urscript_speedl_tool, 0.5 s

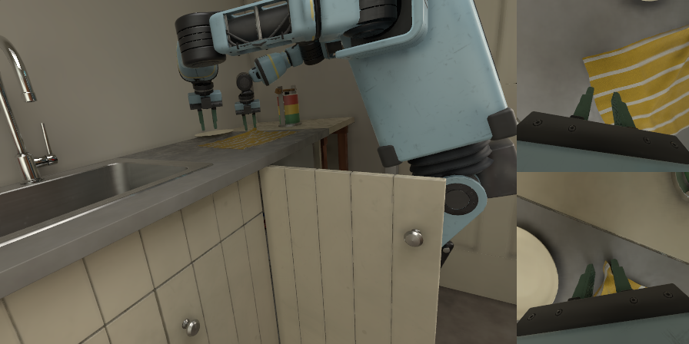R -52 128 1267, 0 97 24, 100 0 -1, 30. L -190 77 993, -7 96 27, 97 1 23, 33. Base. Camera 1064, -3 26 96, 99 12 0

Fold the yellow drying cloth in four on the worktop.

speedl(in_tool([0.005, -0.005, -0.058, 0.06, -0.05, -0.29]), a=5) # right
rq_move(185) # right
speedl(in_tool([-0.018, 0.023, -0.008, -0.13, -0.07, 0.53]), a=5) # left
rq_move(162) # left
set_base([0.000, 0.000, 0.000])
